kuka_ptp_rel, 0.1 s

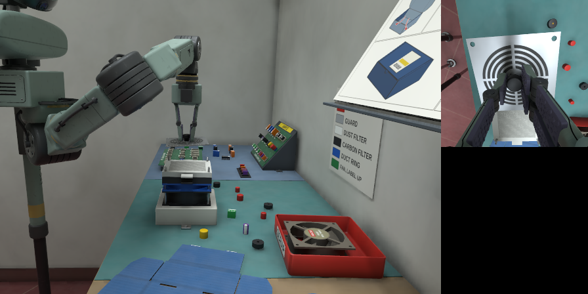R joints 48 113 -62 118 -56 101 -11, 559 118 189, 0 1 -100, 100 1 0, 19. Torso joints 567. Base. Camera 592 -880 366, 7 98 -21, 100 -6 3

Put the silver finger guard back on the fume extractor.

PTP_REL {A1 2.98, A2 -1.28, A3 1.31, A4 0.25, A5 -0.19, A6 1.61, A7 -2.35}
GRIP(10.1)
